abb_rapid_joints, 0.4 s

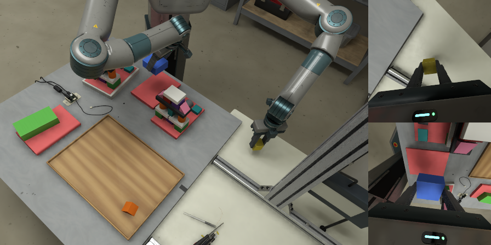R joints 78 20 -104 141 -88 89 85, 241 -118 213, -32 -24 -92, 60 -80 0, 77. L joints 86 35 -124 86 -92 53 -130, 632 272 66, 1 0 -100, 5 100 0, 38. Torso joints 817. Base. Camera 1087 -263 1015, -53 21 -82, 21 97 11
T_ROB_R: MoveAbsJ [78.3,20.0,-104.3,140.5,-87.8,89.4,85.1], vmax, fine, tool0;
T_ROB_R: g_MoveTo 77.1;
T_ROB_L: MoveAbsJ [86.1,35.1,-124.2,85.9,-91.6,53.3,-130.3], vmax, fine, tool0;
T_ROB_L: g_MoveTo 37.7;
Set_torso [816.5];
Set_base [0.0,0.0,0.0];

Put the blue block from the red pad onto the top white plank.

T_ROB_R: MoveAbsJ [85.8,20.4,-96.9,128.1,-76.0,94.1,69.8], vmax, fine, tool0;
T_ROB_R: g_MoveTo 67.2;
T_ROB_L: g_MoveTo 0.0;
Set_base [0.1,0.0,0.0];
